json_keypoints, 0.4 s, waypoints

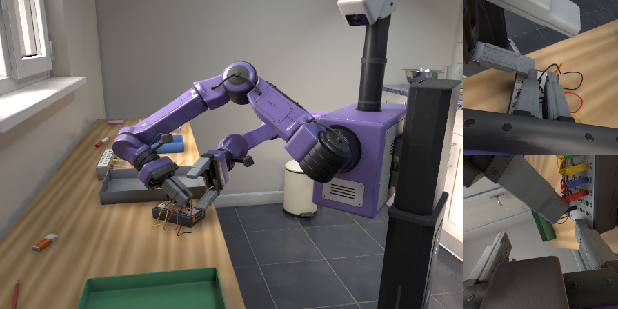R 335 392 86, -16 95 -28, 0 -29 -96, 90. L 368 406 64, -81 -11 -58, -14 99 1, 12. Camera -269 1091 459, 56 -78 -29, -81 -58 0
{"right": {"points": [353.5, 278.7, 120.1, 334.8, 408.0, 138.7, 334.8, 376.7, 33.8]}, "left": {"points": [465.4, 418.8, 132.5, 366.0, 421.6, 63.6, 370.3, 390.1, 63.4]}}

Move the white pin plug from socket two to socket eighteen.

{"right": {"points": [354.3, 281.6, 109.3, 336.1, 412.2, 125.7, 334.0, 375.7, 17.7]}, "left": {"points": [466.8, 420.9, 137.0, 368.9, 417.6, 67.0, 371.7, 397.6, 66.9]}}
